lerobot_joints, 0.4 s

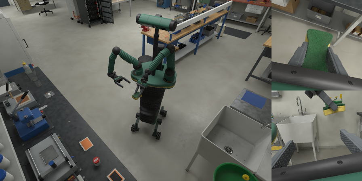R joints 65 41 6 126 48 91 5, 317 -242 194, 34 93 -9, 93 -33 13, 110. L joints -24 4 12 126 128 -14 63, 479 -46 238, 62 -24 -75, -35 -94 0, 44. Torso joints 659. Base. Camera 1518 337 1328, -68 -26 -68, -35 94 -1
{"right_j1.pos": 65.4, "right_j2.pos": 41.1, "right_j3.pos": 5.5, "right_j4.pos": 125.9, "right_j5.pos": 48.2, "right_j6.pos": 91.0, "right_j7.pos": 5.0, "right_grip.pos": 100, "left_j1.pos": -24.1, "left_j2.pos": 4.1, "left_j3.pos": 12.3, "left_j4.pos": 126.4, "left_j5.pos": 127.8, "left_j6.pos": -14.2, "left_j7.pos": 62.9, "left_grip.pos": 40, "t1.pos": 659.2, "forward.pos": 0.0, "left.pos": 0.0, "turn_left.pos": 0.0}

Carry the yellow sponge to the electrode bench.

{"right_j1.pos": 65.4, "right_j2.pos": 41.3, "right_j3.pos": 5.5, "right_j4.pos": 125.6, "right_j5.pos": 48.2, "right_j6.pos": 91.1, "right_j7.pos": 5.1, "right_grip.pos": 100, "left_j1.pos": -24.2, "left_j2.pos": 4.3, "left_j3.pos": 12.4, "left_j4.pos": 126.1, "left_j5.pos": 127.7, "left_j6.pos": -14.4, "left_j7.pos": 63.0, "left_grip.pos": 38, "t1.pos": 659.2, "forward.pos": 22.0, "left.pos": -49.1, "turn_left.pos": -1.6}
